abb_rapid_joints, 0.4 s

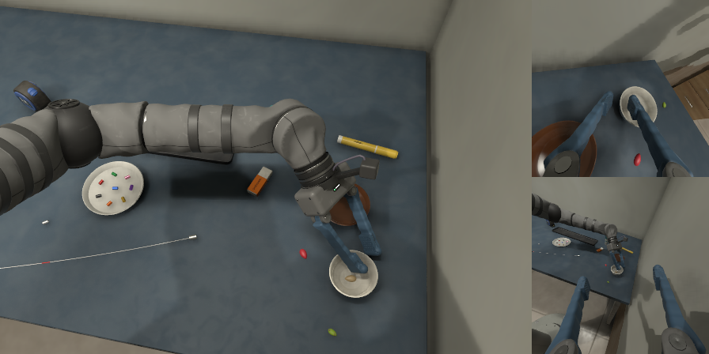R joints 52 50 -41 126 -106 62 -50, 479 -40 320, 27 87 -42, 93 -11 35, 124. L joints 35 49 -40 81 -98 69 -67, 603 254 31, 29 -71 -64, -82 -53 21, 30. Camera 399 74 707, 11 49 -87, 96 -28 -3
T_ROB_R: MoveAbsJ [51.5,50.0,-41.2,126.1,-106.0,61.9,-50.3], vmax, fine, tool0;
T_ROB_R: g_MoveTo 124.0;
T_ROB_L: MoveAbsJ [34.9,49.0,-39.6,81.0,-98.1,69.5,-67.0], vmax, fine, tool0;
T_ROB_L: g_MoveTo 29.9;

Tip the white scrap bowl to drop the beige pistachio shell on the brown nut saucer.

T_ROB_R: MoveAbsJ [51.5,50.0,-41.2,126.1,-105.9,61.9,-50.4], vmax, fine, tool0;
T_ROB_L: MoveAbsJ [34.7,49.0,-39.6,81.3,-98.3,68.9,-67.0], vmax, fine, tool0;
T_ROB_L: g_MoveTo 0.0;
